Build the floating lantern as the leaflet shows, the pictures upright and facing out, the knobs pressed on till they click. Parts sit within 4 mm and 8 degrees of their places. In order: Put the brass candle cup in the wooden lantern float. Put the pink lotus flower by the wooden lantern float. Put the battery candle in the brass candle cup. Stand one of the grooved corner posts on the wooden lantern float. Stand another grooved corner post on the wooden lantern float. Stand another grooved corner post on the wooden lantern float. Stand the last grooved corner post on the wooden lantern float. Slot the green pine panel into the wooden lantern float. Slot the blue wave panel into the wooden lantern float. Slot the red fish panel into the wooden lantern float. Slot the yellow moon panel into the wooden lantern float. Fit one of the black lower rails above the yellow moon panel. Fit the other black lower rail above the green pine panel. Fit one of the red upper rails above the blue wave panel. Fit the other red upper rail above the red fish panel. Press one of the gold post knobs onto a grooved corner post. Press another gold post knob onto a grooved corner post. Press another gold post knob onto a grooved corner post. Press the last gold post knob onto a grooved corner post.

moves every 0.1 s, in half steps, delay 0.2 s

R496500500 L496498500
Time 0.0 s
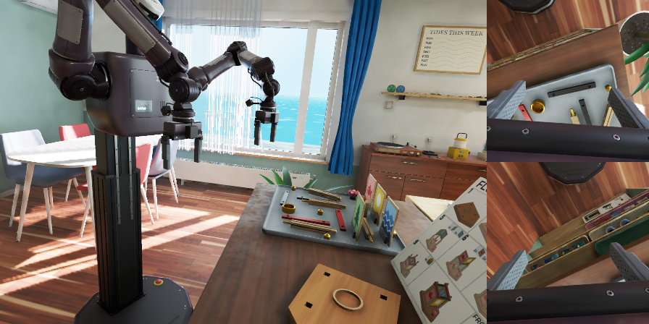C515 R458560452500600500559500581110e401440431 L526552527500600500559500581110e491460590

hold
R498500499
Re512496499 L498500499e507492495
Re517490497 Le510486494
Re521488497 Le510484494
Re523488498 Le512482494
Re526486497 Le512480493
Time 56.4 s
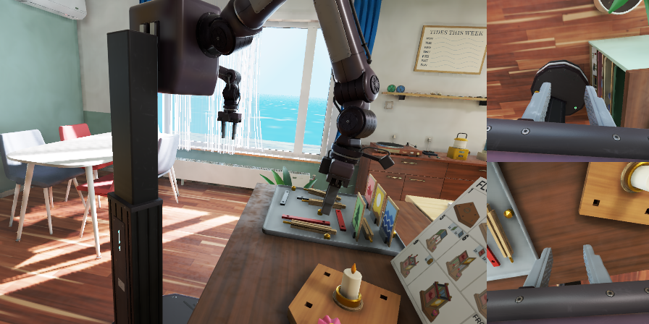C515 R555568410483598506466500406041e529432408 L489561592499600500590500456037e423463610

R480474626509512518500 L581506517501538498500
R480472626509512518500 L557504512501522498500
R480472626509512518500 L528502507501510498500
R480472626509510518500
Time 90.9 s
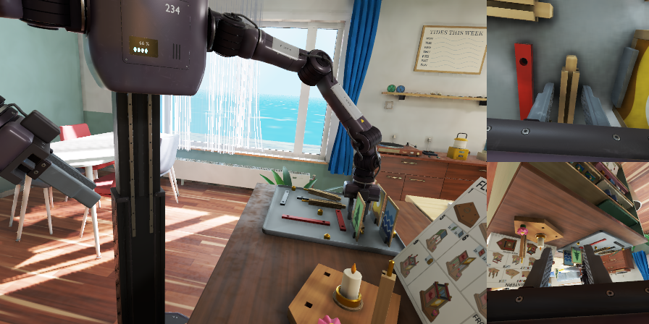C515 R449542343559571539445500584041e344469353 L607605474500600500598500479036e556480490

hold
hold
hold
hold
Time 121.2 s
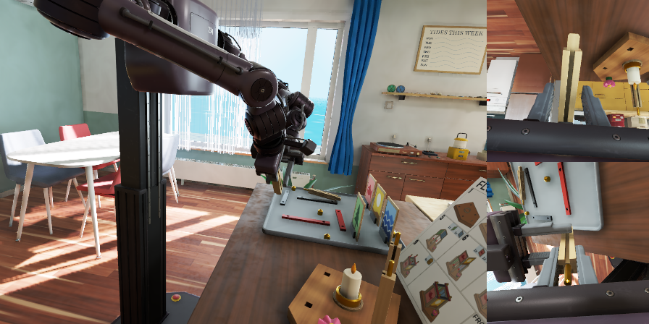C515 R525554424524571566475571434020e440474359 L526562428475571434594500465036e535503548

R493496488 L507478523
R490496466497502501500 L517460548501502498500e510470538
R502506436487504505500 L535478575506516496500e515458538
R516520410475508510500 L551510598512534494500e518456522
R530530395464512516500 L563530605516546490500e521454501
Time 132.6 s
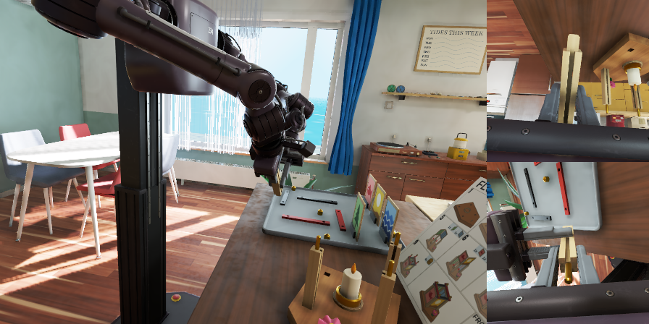C515 R524554423524571567475571434020e439474358 L526563428475571434594500465019e534504548

hold
hold
hold
hold
hold
R500498504
hold
hold
L499498502500500500517
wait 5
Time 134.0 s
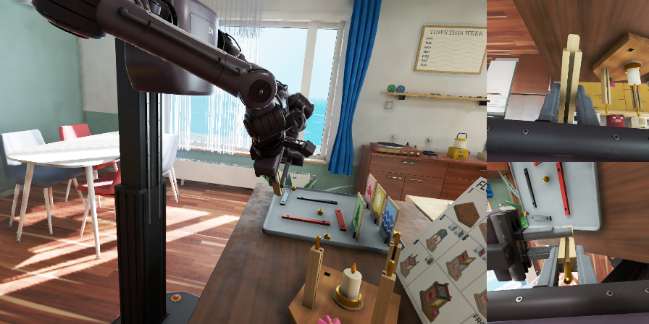C515 R525554423524571567475571434020e440474358 L526563428475571434594500465020e534504548

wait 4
L499500506
hold
hold
hold
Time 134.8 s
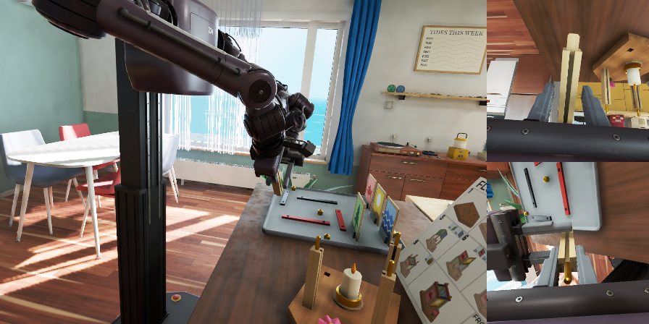C515 R525554423524571567475571434020e440474358 L526563428476571434594500465036e534504548

R493496488 L507476523
R492494470498504499500 L512456548
R513502460492520503500 L508464581508500497500
R535514455485540508500 L499482608517500493500
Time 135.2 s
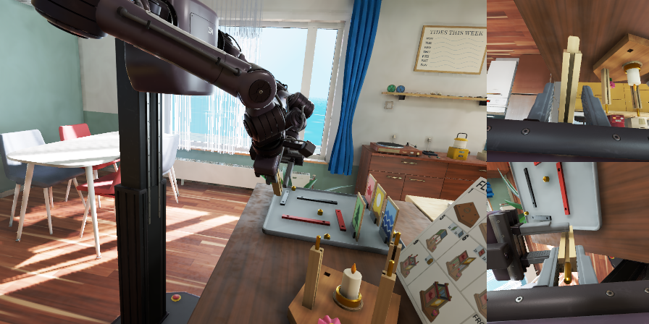C515 R524554422524571567475571434020e439474358 L527561430476571434594500465036e534504550

R545518457479554512500 L496494620524500492500
R546518464477560516500 L495500622529500490500
R542518467480564519500 L497502623534500490500
R539516465481566522500 L496504624536500489500
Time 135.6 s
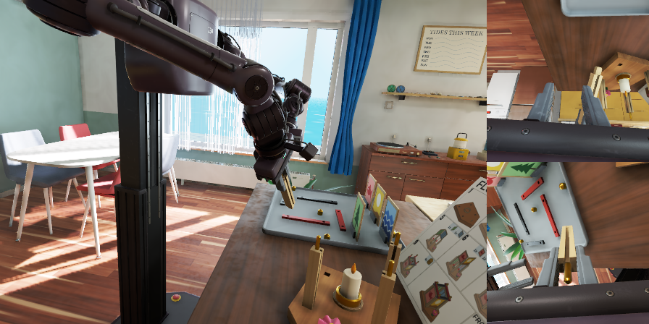C515 R530557411536578551454562437020e437474358 L528556451479579442594500466036e533497565

R534516465484566524500e567502512 L495504626537502487500
R533516469488564525500e580504518 L493502625537502487500e499450535
R529516472489564528500 L495500626535500488500e501432531
R529514472493564528500 L495500626535500488500e499428530
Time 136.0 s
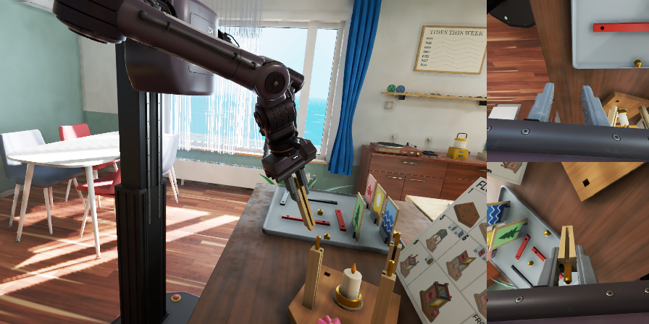C515 R539561403539590520419544462020e447475360 L528557478487593465594500466036e531489576

R528512474498564528500 L493500625532500489500e490436531
R528514474501564529500 L495500617529500490500e484444532
R530514474504564529500 L494498597521500492500e479456530
R532516475508562526500 L494498568512500497500e478472527
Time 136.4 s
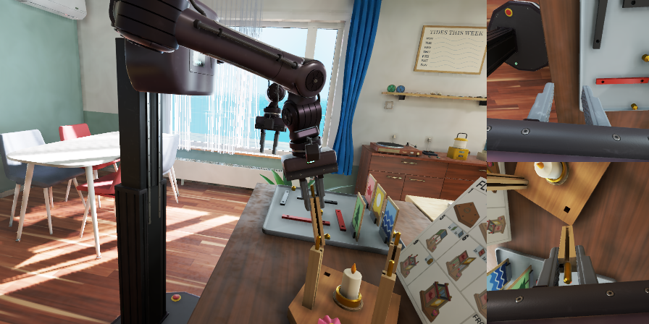C515 R547565396521598499403521511020e470477369 L527557509498600492594499466036e528471587

R530522479508552520500 L496500536
R527526482505536513500 L497500510503500499500
R513520486504518506500
R501510494502506501500 L496498498
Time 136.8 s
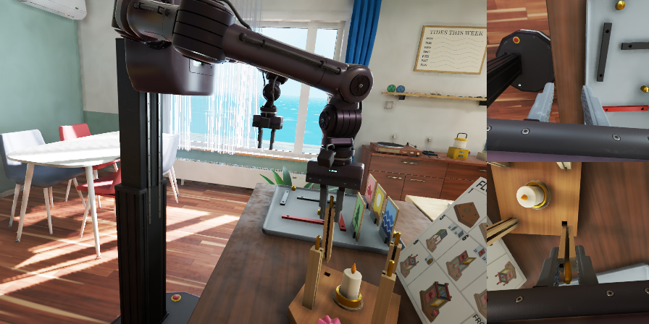C515 R554569392503600499413503548020e482479379 L526557521500600499594500466036e524467591

hold
L496498500
hold
hold
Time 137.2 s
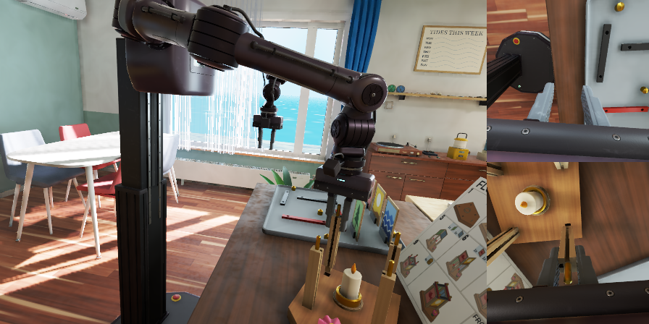C515 R556572390500600501417500556020e486481383 L526557521500600500594500465036e524467591

hold
hold
R496498498 L496498498
R495498497 L497498496
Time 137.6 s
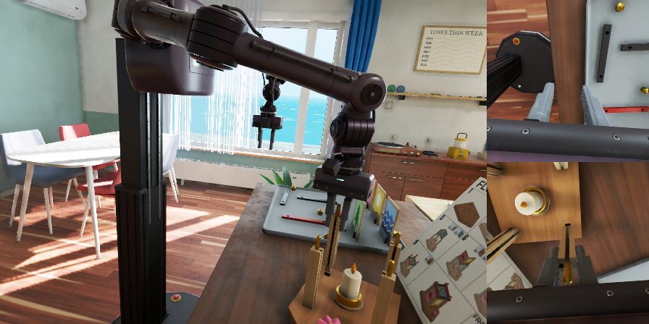C515 R556572390500600500417500556020e486481383 L526557521500600500594500466036e524467591

hold
hold
hold
R497500501
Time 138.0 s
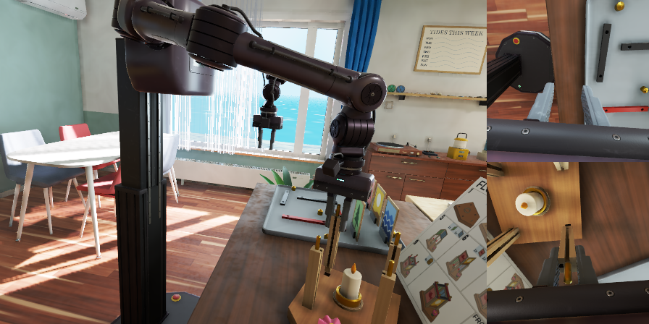C515 R556572390500600500417500556020e485481383 L526557521500600500594500466036e525467591

R496504500
R496508500
R496508500
R497508501
R497508501
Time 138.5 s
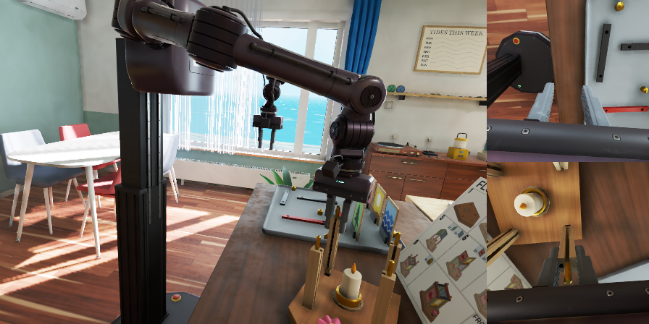C515 R556573390500600500417500556020e486481383 L526557521500600500594500466036e525467591

R496508500
R496508500
R496508498
R496508500
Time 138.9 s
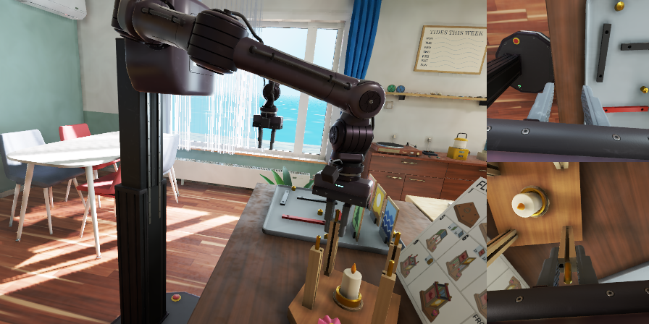C515 R556576390500600500417500556020e486482384 L526557521500600500594500466036e525467591

R497508501
R497508501
R496506500
hold
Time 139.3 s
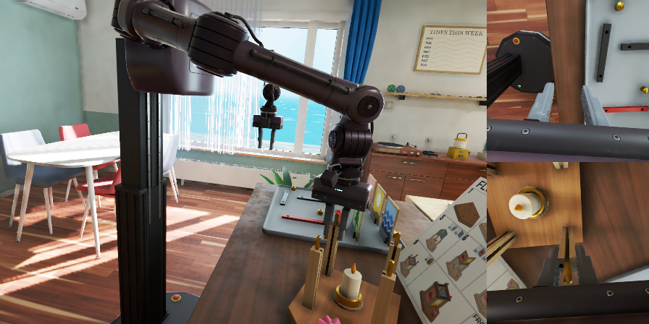C515 R556578390500600501417500556020e486483384 L526557521500600500594500466036e525467591

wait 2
R496502498
R496500498500500500514
hold
R496498500
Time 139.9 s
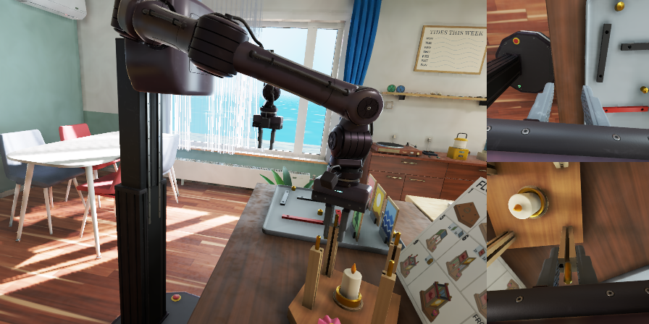C515 R556578390500600501417500556020e486484385 L526557521500600500594500466036e525467591

hold
hold
hold
hold
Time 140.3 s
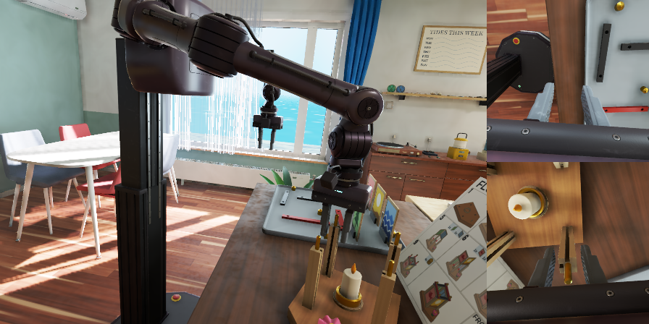C515 R556578390500600500417500556034e486484384 L526557521500600500594500466036e525467591

hold
R498468499
R493438497500500500490
R469422481500508500500e473458460
R443424462500514500500e454442443
R418446445500518500500e435440436
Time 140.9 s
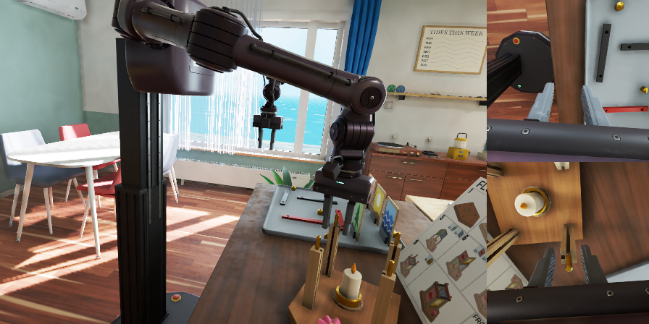C515 R555570389500600500417500556034e482478379 L527557521500600500594500466036e525467591

R401474435502522501500e425444440
R395490432502524501500e419452448
R395494432502524501500e413472456
R397498433502524501500
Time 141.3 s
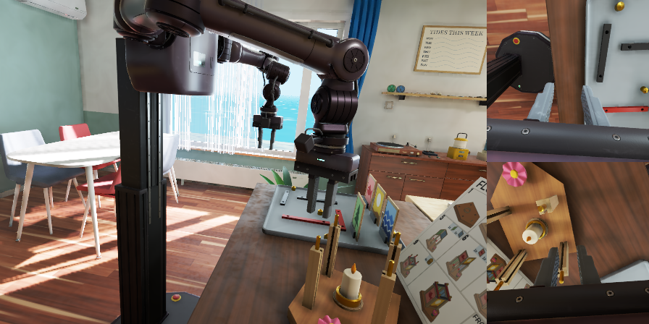C515 R537560376501600500427501568024e464465365 L526557521500600500594500466036e525467591

R400500432500526500500
R397500433499526502500 L497500501
R397500433499526502500
R397500433500526500500
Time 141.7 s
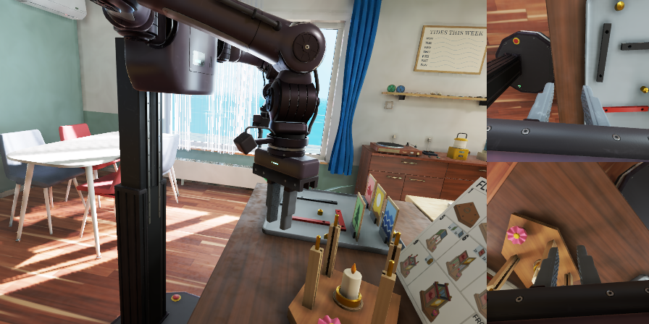C515 R514560361501600500442500581024e442464358 L526557520500600500594500466036e525467591

R399500434500524500500
R400500432499524502500
R399500434499522502500
R401500435500522500500
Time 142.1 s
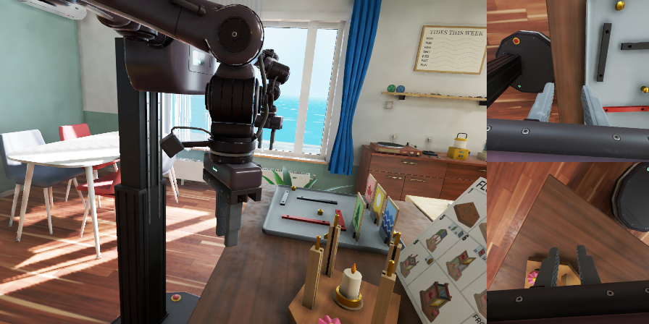C515 R495560347501600500456500590024e426464358 L526557520500600500594500466036e525467591

R406498437500520500500
R420498449500514500500
R442500463500508500500
R468498483
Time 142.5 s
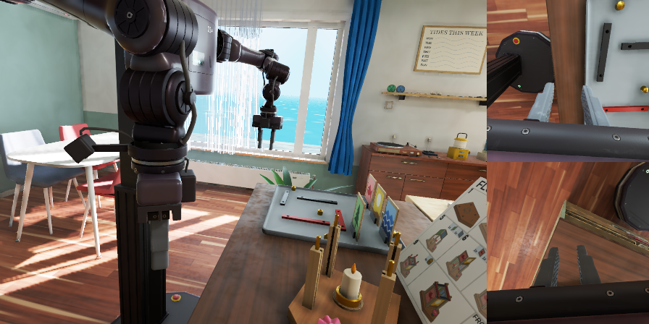C515 R473560332500600500472500596024e410464361 L526557520500600500594500466036e525467591

R490498497
hold
hold
hold
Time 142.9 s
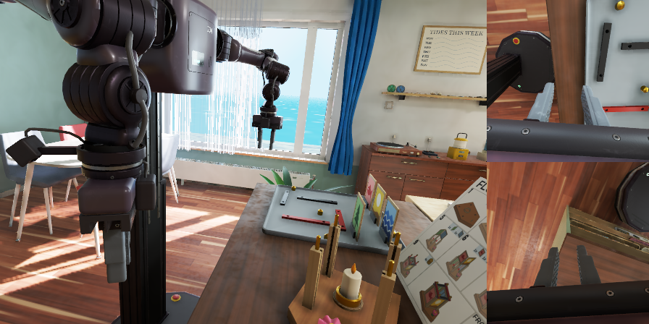C515 R465560327500600501475500597024e406464362 L526557520500600500594500466036e525467590

hold
R498496504
R500496504
hold
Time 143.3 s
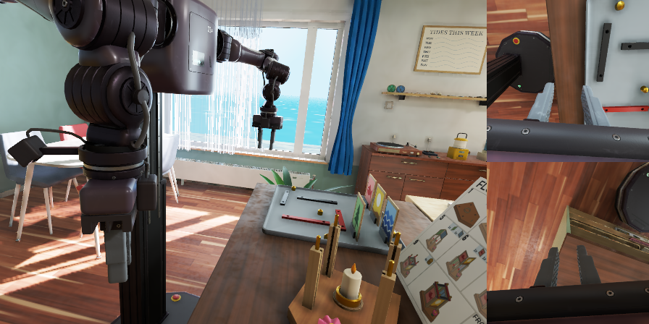C515 R465560327500600501475500597024e406464362 L526557520500600500594500466036e525467590

R500498504
hold
hold
B500500502
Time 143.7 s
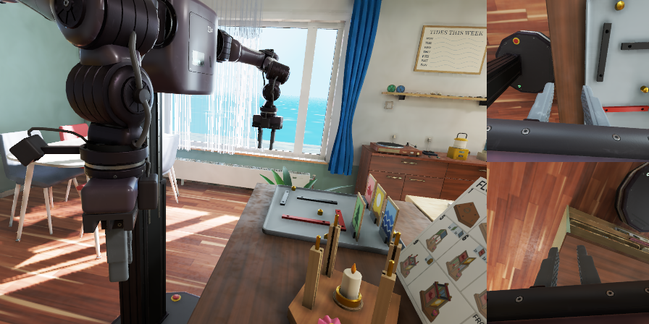C515 R465560327500600500475500597024e406464362 L526557520500600500594500466036e525467590

B500500508
B500501517
B501501526
B501501535
B501502543
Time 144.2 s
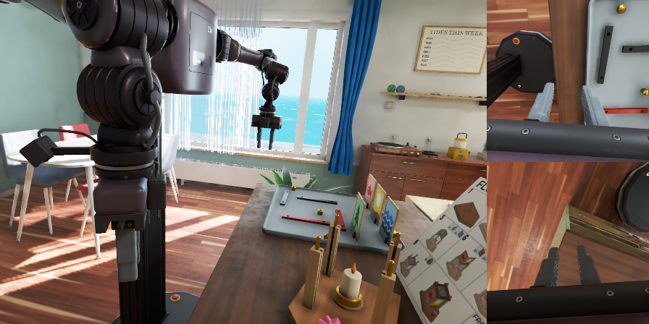C515 R469560328500600501473500596024e409464361 L525557522500600500595500468036e522467593

B500502550
B501502556
B501503563
B501503568
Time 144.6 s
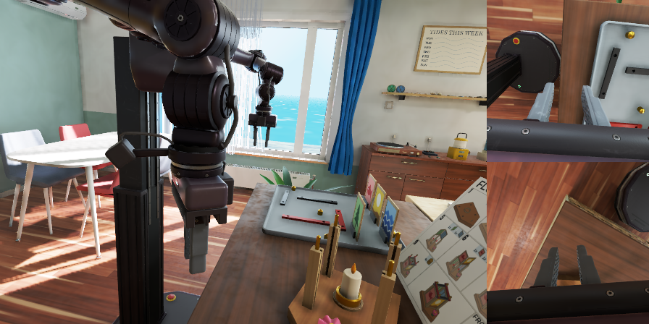C515 R494560336500600501459500591024e432464360 L520557536500600500598500483036e504467607

B501503572
B501503575
B501503578
B501503580
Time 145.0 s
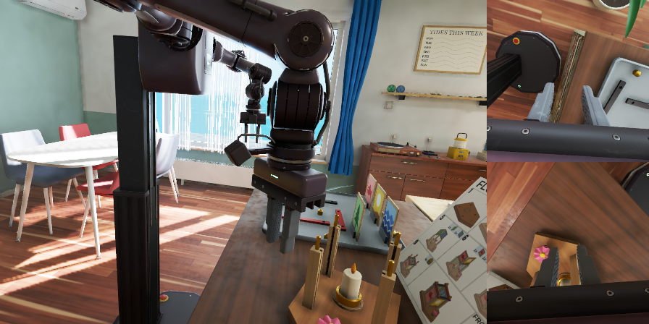C515 R522560350500600501443500582024e454464362 L511557552500600500600500501036e485467618

B501503580
B501503579
B501503577
B501503574
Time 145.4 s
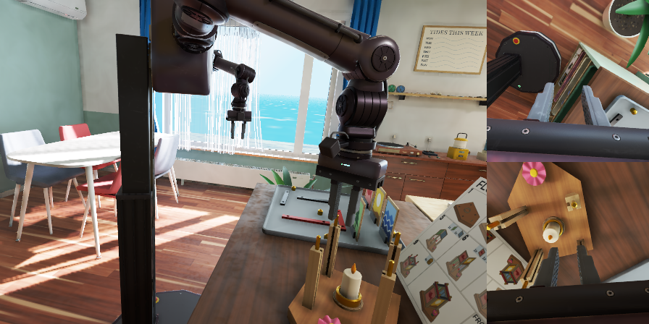C515 R555560377500600501424500565024e486464371 L495557570500600500597500525036e454467627

B501503571
B501503567
B501502561
B501502554
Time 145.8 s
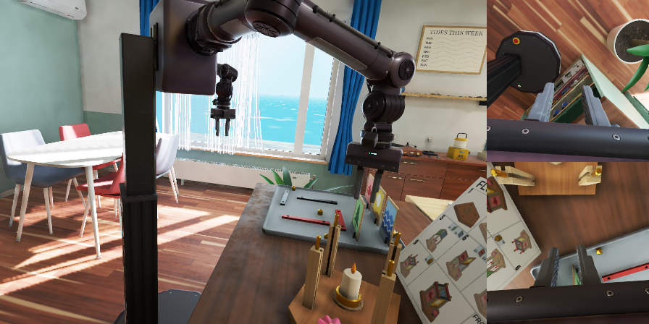C515 R579560409500600500411500546024e513464387 L476557583500600500588500547036e423467629

B500502547
B500502540
B500501532
B501500523
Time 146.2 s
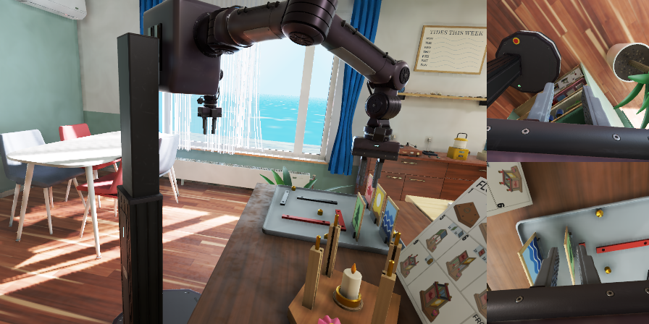C515 R592560435500600500405500530024e531464403 L460557589500600500579500561036e400467625

B501500514
hold
hold
hold
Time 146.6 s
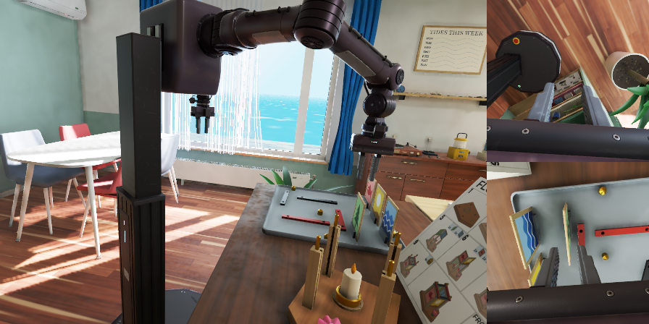C515 R596560448500600500403500523024e538464411 L453557591500600500574500567036e390467623

hold
hold
hold
hold
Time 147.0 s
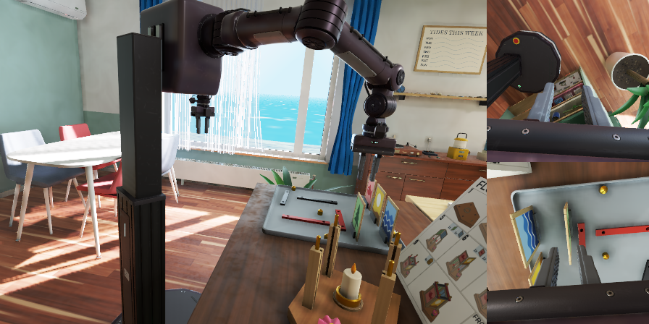C515 R596560447500600500403500523024e538464411 L453557591500600500574500567036e390467623

hold
hold
R496522503
R496546505
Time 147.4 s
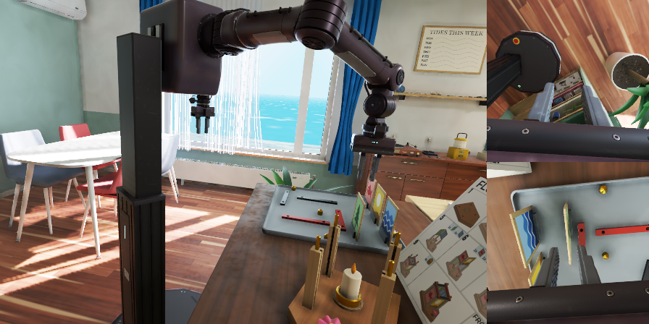C515 R596560448500600500403500523024e538464411 L453557591500600500574500567036e390467623

R495550506500498500500
R496540505
R495522502
hold
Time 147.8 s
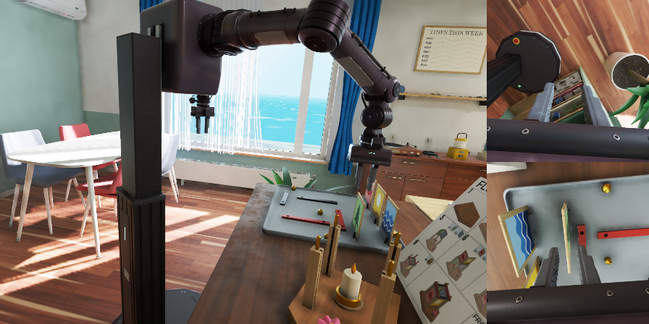C515 R596569449499600500402499522024e540465413 L453557591500600500574500567036e390467623

hold
hold
R499524502
R500550500
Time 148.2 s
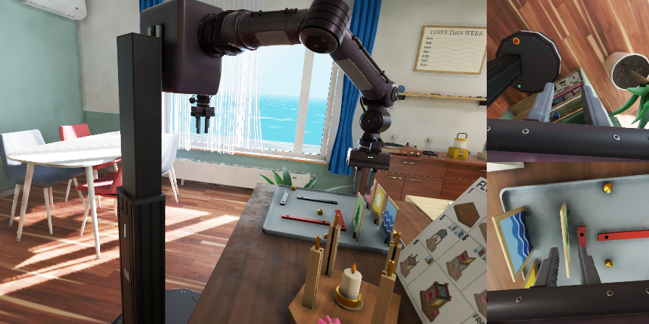C515 R595571449500600500402499522024e541465414 L453557591500600500574500567036e390467623

R498564499
R499564502
R497554501
R496536500
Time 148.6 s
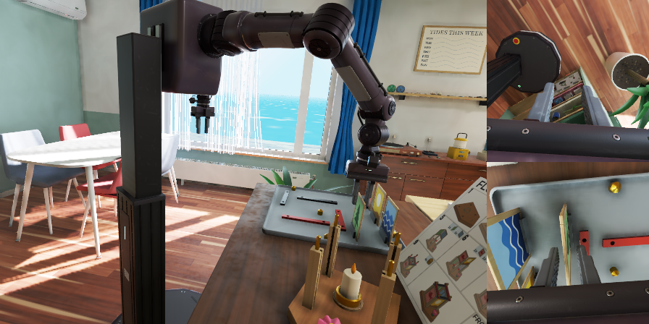C515 R596585449499600500402499522024e546468420 L453557591500600500574500567036e390467623

R495516497
R496502498
hold
R497498501498500499476
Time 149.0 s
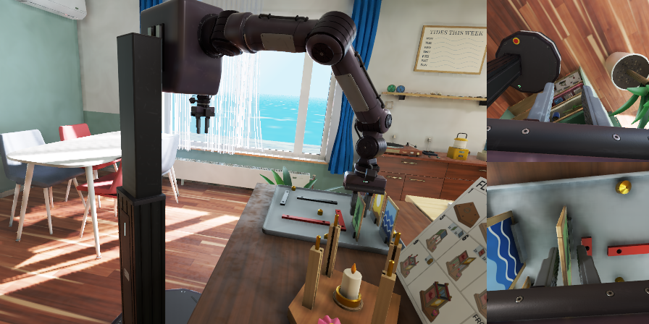C515 R596590449499600500402499522024e547470422 L453557591500600500574500567036e390467623

hold
hold
hold
hold
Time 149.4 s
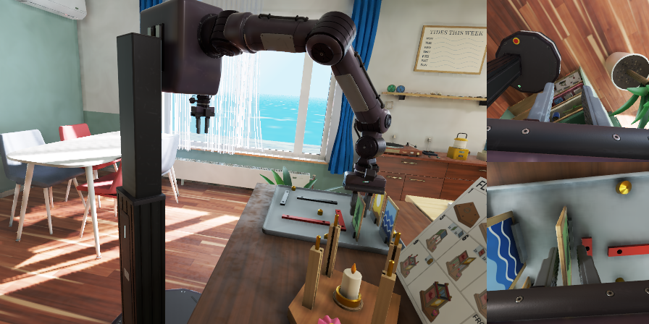C515 R596590449500600500402500522010e547470422 L453557591500600500574500567036e390467623

hold
hold
hold
R497470501
R495440496501506498500
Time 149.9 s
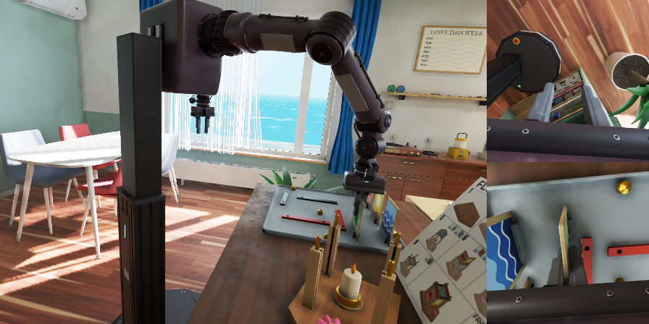C515 R596590449500600500402500522004e547470422 L453557591500600500574500567036e390467623

R484424468501528498500
R473422441502550501500
R466434424501562503500
R464448418499568502500e442488450
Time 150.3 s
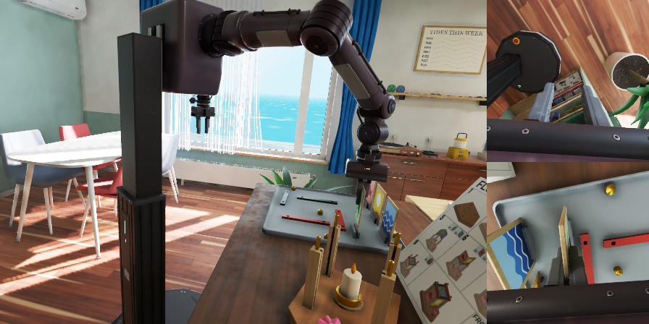C515 R594577444501600500407501536004e542466415 L453557591500600500574500567036e390467623

R464458418499570502500e439494455
R467458422500570500500e439498462
R466458424500570500500
R465460425499570502500
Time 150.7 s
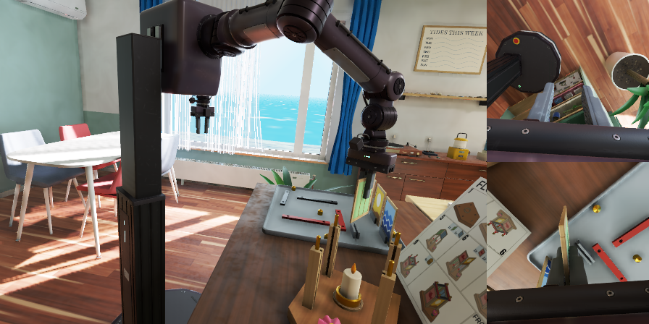C515 R586566426500600500437500578004e527462403 L453557591500600500574500567036e390467623

R463460425499568502500
R466460424500568500500e456474486
R467458422500568500500e457458488
R466456419500568500500e461454493
